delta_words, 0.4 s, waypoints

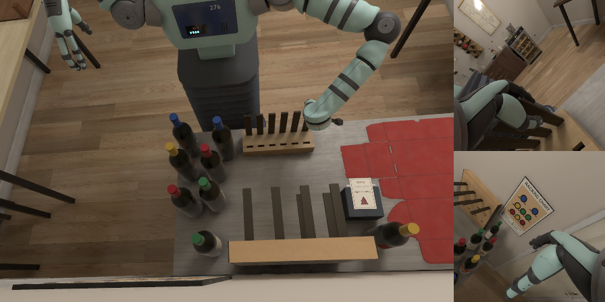R -375 453 460, 0 100 0, 2 0 -100, 81, tips 13 -10 103, 18 89 104, 3 90 105. L 195 970 540, 0 100 1, 2 1 -100, 26, tips 12 -20 105, 18 -59 106, 4 -59 105. Base. Camera 1140, -11 91 39, 99 12 0

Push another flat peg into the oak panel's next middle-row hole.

R left 1 tipaway 0 L right 0 tipaway 0 close 9t500494500i500505500m500504500 B500499500
